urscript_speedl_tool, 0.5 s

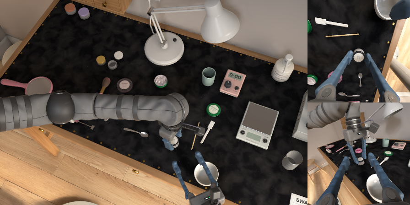R 37 1026 315, -37 14 92, 93 0 38, 65. L -6 1101 420, 0 100 0, -52 0 -86, 41. Camera 1140, -6 89 46, 100 7 0

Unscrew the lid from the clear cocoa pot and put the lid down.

speedl(in_tool([0.000, 0.000, 0.000, 0.00, 0.00, 0.00]), a=5) # right
rq_move(122) # right
speedl(in_tool([0.000, 0.000, -0.142, -0.01, 0.00, 0.36]), a=5) # left
rq_move(189) # left
